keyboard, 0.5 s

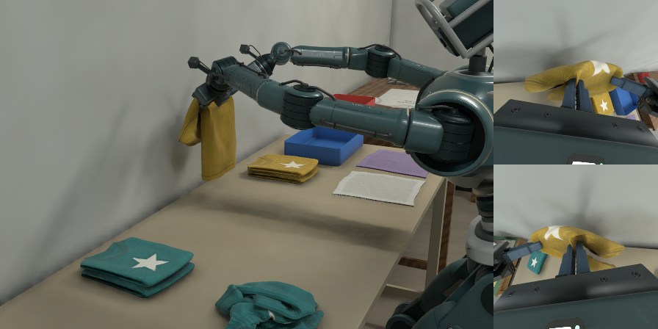R -61 360 1834, -79 56 -23, -1 37 93, 5. L -116 362 1720, -31 57 76, 73 -38 57, 4. Base. Camera 676, 0 30 95, 100 0 0

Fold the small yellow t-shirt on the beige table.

R> x5 L> x4 B 1 10 0.0
